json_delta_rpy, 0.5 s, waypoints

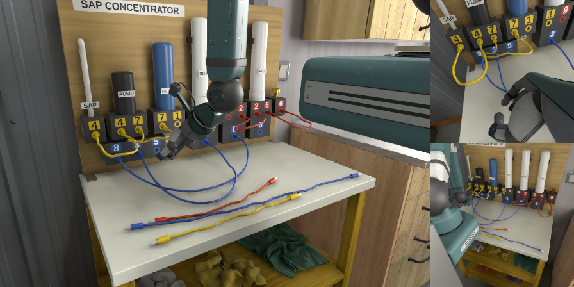R 485 272 144, 11 73 -67, 83 -44 -35, 8, tips 18 31 106, 18 63 108, 7 43 74. Camera -136 478 404, 82 -48 -32, -51 -86 1

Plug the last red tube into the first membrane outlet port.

{"arm": {"position": {"x": -42.9, "y": -22.5, "z": -105.9}, "rotation": {"roll": -18.2, "pitch": -12.9, "yaw": 23.6}, "thumb": {"thumb_x": 0.1, "thumb_y": -0.2, "thumb_z": 0.0}, "index": {"index_x": -0.1, "index_y": 0.6, "index_z": -0.2}, "middle": {"middle_x": 0.1, "middle_y": 0.3, "middle_z": -0.1}}}
